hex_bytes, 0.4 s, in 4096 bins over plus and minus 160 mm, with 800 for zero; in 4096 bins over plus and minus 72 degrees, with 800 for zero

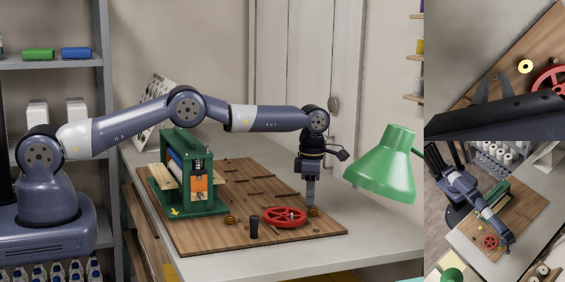R 262 501 1321, 0 100 1, -23 1 -97, 26. Base. Camera 1415, 0 25 97, 100 1 0

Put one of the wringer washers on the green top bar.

7FD80086D800800800C40800800800
